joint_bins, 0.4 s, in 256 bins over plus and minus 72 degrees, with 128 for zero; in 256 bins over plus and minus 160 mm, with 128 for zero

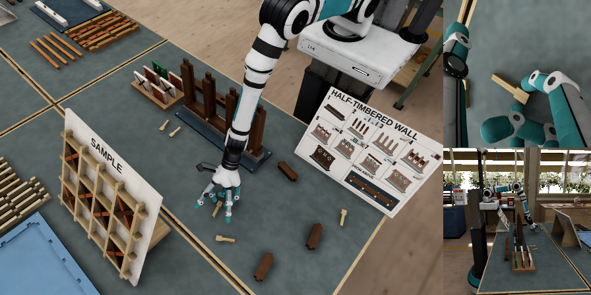R joints 6 70 95 -39 -20 -126, 677 -9 20, 52 16 -84, -82 36 -44, 76, tips 0 -94 146, 21 -7 146, -13 -17 93, -13 18 146, -104 -34 136. Torso joints 863. Base. Camera 1014 328 1007, -43 -41 -81, -68 73 -1

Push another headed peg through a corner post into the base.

128 128 128 128 128 128 110 128 128 128 118 131 124 128 128 128 134 120 125 128 128 128 128 128 128 128
